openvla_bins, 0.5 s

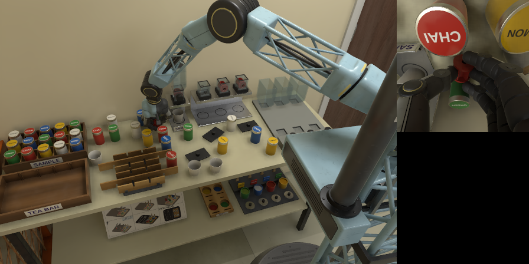R -195 -47 1424, -7 50 86, -98 12 -15, 17, tips 0 -20 176, 30 8 177, 0 20 179, -30 10 178. Base. Camera 962, 1 -75 -66

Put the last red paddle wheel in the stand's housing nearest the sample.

140 102 63 129 124 125 4 128 129 128 128 128 128 128 127 128 128 128 128 128 128 128
